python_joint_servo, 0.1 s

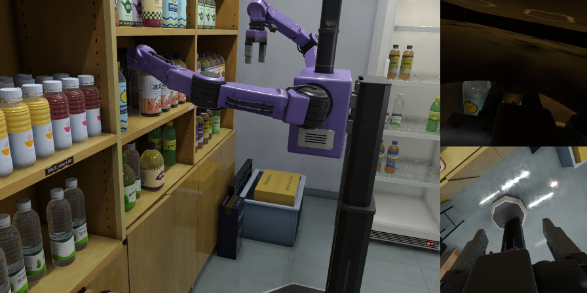R joints 162 62 61 111 73 147 -170, 349 -274 1261, -1 0 -100, -34 -94 0, 94. L joints 99 24 93 59 -8 66 -120, 827 248 1278, 94 35 0, 35 -94 0, 32. Torso joints 763. Base. Camera 7 1291 1383, 28 -91 -31, -95 -31 4
right.servo_j([2.819, 1.080, 1.065, 1.938, 1.279, 2.568, -2.970])
right.gripper.move(0.094)
left.servo_j([1.721, 0.422, 1.627, 1.023, -0.142, 1.150, -2.087])
left.gripper.move(0.032)
torso.move(0.763)
base.move(0.000, 0.000, 0.000)

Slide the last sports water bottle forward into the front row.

right.servo_j([2.823, 1.082, 1.063, 1.938, 1.277, 2.571, -2.973])
left.servo_j([1.758, 0.579, 1.596, 1.397, -0.186, 1.367, -2.122])
left.gripper.move(0.022)
